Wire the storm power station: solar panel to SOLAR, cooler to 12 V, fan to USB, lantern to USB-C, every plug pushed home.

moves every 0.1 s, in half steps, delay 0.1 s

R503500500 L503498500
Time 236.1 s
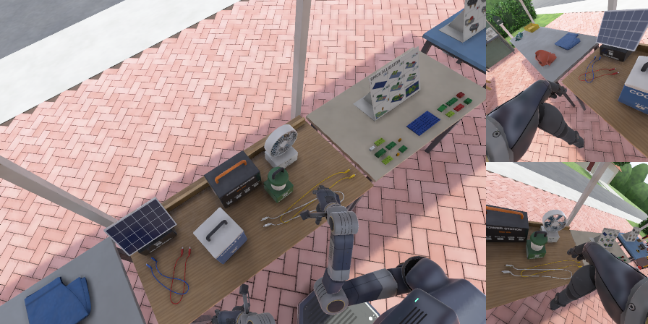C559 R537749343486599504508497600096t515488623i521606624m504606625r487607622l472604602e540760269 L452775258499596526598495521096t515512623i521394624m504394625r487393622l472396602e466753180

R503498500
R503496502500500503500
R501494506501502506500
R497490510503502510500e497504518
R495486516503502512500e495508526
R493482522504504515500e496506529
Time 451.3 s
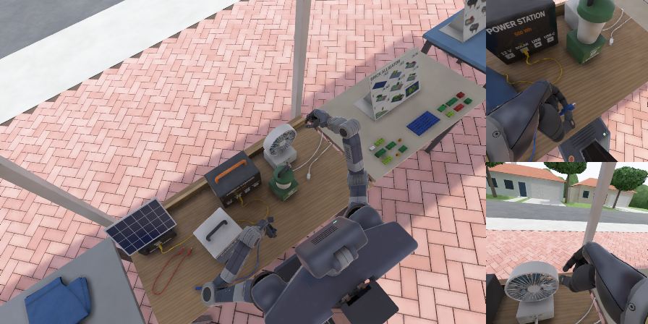C559 R543766454442580515491475596000t515535625i516558625m506543574r490540566l478539560e597800390 L495825340559579482532457415000t519464606i519445609m507455563r490457556l478458551e428811273

Lt502490495i502508495
Lt501492496i501506496
hold
hold
hold
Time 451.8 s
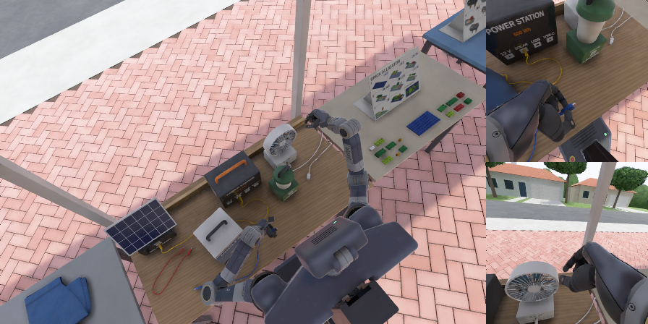C559 R543766454442580515491475596000t515535625i516558625m506543574r490540566l478539560e597800390 L495825340559579482532458415000t519464606i519445608m507455563r490457556l478458551e428810273

L497498498
hold
hold
hold
L509502508506502502500
L518504521514504504500
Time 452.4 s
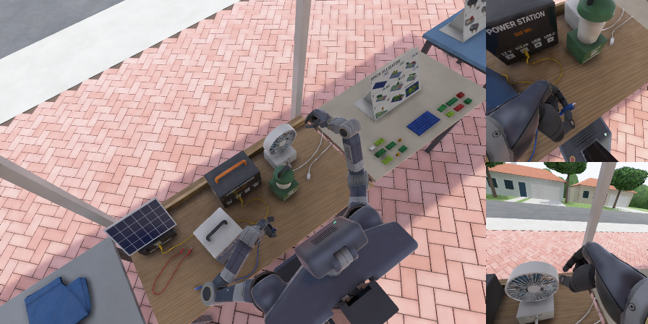C559 R543766454442580515491475596000t515535625i516558625m506543574r490540566l478539560e597800390 L494825341559579483532458415000t519464606i519445608m507455563r490457556l478458551e428810273

L527506532523504508500
L534508540530506509500
L538508545532508509500i502507496
L538508548535508508500t501490495i502509495
L538510548537506509500t501489494i502510494e519516515
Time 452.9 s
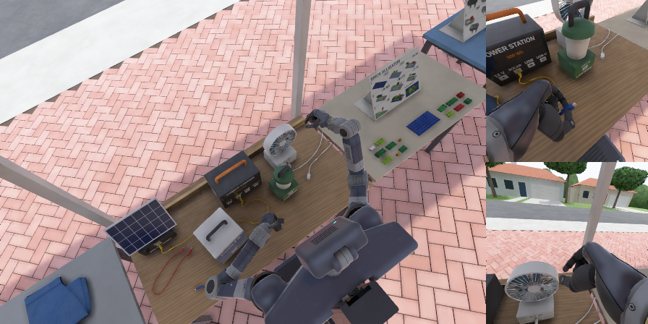C559 R543766454442580515491475596000t515535625i516558625m506543574r490540566l478539560e597800390 L503827352552585499528482406000t519464606i519445608m507455563r490457556l478458551e431814278

L538510548534506510500t501488493i501512493
L535508541532506509500t502486492i502513492
L530508535528506508500t502485491i502514491
L522506526520504506500
L515504514512502503500
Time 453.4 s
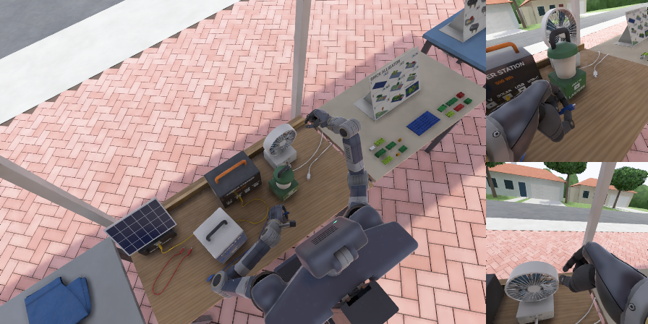C559 R543766454442580515491475596000t515535625i516558625m506543574r490540566l478539560e597800390 L511830365545587521523512403000t518464606i519445609m507455563r490457556l478458551e436819282

L507500504t502486492i503512492
L502500501503500499500t502491495i502508495
Lt501493496i501506496
L499498497
Li501507496
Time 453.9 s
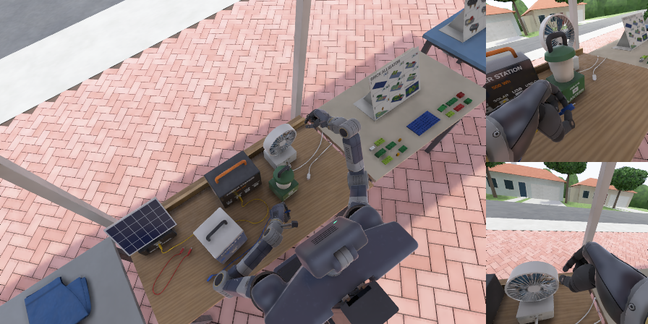C559 R543766454442580515491475596000t515535625i516558625m506543574r490540566l478539560e597800390 L513830367545586524522516404000t519464606i519445608m507455563r490457556l478458551e438820283

hold
L499500497
hold
B500497500
B499489500
B497477500
B496466499
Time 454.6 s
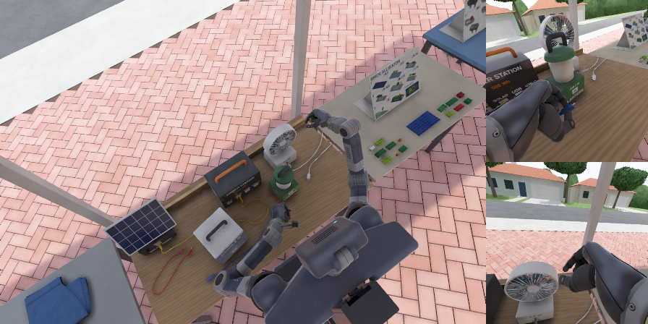C559 R543765454443580515491475596000t515535625i516558625m506543574r490540566l478539560e599800391 L514830367545586524522516404000t519464606i519445608m507455563r490457556l478458551e440820283

B496456498
B495448498
B494442499
B494440499
B494440498
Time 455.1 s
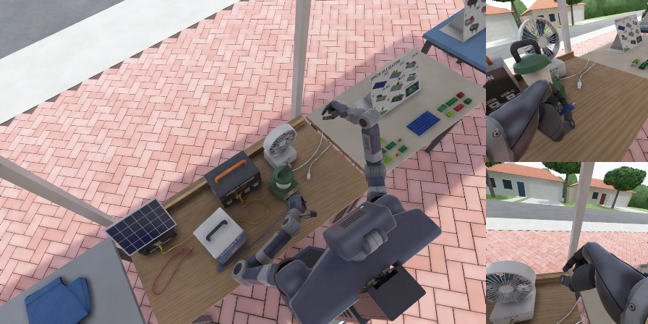C559 R568766466443580515491475597000t515535625i516558625m506543574r490540566l478539560e622800402 L537830379545586524522516404000t519464606i519445608m507455563r490457556l478458551e462820295

B494442498
B494447499
B495454499
B496463499
B497473499
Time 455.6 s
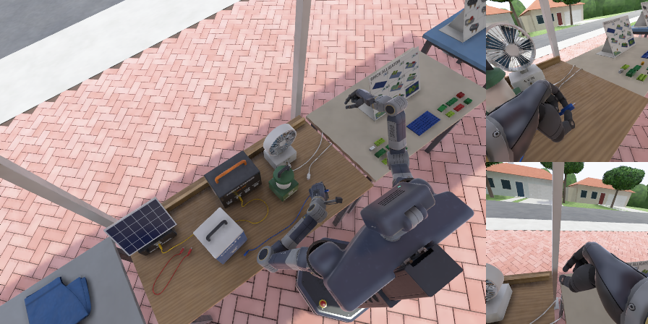C559 R597766479442580516492475597000t515535625i516558625m506543574r490540566l478539560e649800415 L566830392545586524521516403000t519464606i519445608m507455563r490457556l478458551e489820309

B498485500
hold
hold
hold
hold
